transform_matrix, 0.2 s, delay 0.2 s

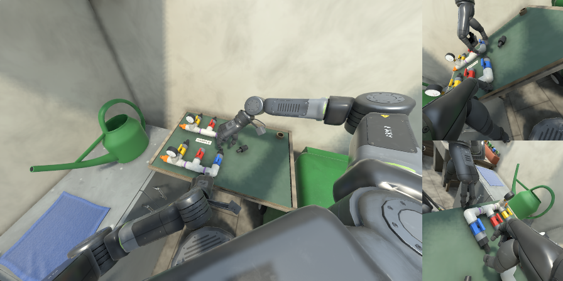R 417 -234 87, 0 -1 -100, 16 99 -1, 20, tips 15 23 124, 15 72 126, 6 44 74, -10 40 66, -21 40 59. L 255 -86 39, -1 0 -100, -89 46 1, 96, tips 15 12 123, 23 -104 125, 6 -107 126, -10 -40 66, -21 -39 60. Base. Head -20 49. Camera 65 -30 598, 61 -23 -76, -35 -94 0
right matrix: -0.987 0.161 0.002 0.417 0.161 0.987 -0.007 -0.234 -0.003 -0.006 -1.000 0.087; gripper: 0.020; thumb: 0.015 0.023 0.124; index: 0.015 0.072 0.126; middle: 0.006 0.044 0.074; ring: -0.010 0.040 0.066; little: -0.021 0.040 0.059
left matrix: -0.458 -0.889 -0.007 0.255 -0.889 0.458 -0.002 -0.086 0.005 0.005 -1.000 0.039; gripper: 0.096; thumb: 0.015 0.012 0.123; index: 0.023 -0.104 0.125; middle: 0.006 -0.107 0.126; ring: -0.010 -0.040 0.066; little: -0.021 -0.039 0.060
base: 0.000 0.000 0.000
head: -0.357 0.863

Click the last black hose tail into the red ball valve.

right matrix: -0.945 -0.326 0.003 0.413 -0.326 0.945 -0.001 -0.246 -0.003 -0.002 -1.000 0.090; thumb: 0.015 0.022 0.124; ring: -0.010 0.040 0.065
left matrix: -0.458 -0.889 -0.006 0.254 -0.889 0.458 -0.002 -0.086 0.005 0.004 -1.000 0.039; thumb: 0.015 0.011 0.123; index: 0.023 -0.106 0.125
